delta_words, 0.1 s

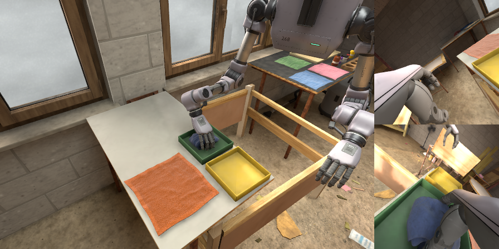R 88 731 779, 1 100 -1, 56 -2 -83, 92, tips 15 -7 124, 25 100 126, 5 100 125, -16 100 122, -39 98 105. L 471 600 460, -23 95 -21, 69 31 66, 55, tips 15 -12 125, 24 -82 125, 5 -83 125, -14 -83 122, -36 -83 109. Base. Camera 759, 0 63 78, 100 0 0

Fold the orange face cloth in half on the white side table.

Rt500500500i500500500m500500500r500500500l500499500 L right 0 open 1t500501500i500499500m500501500r500500500l500500500 B500500500
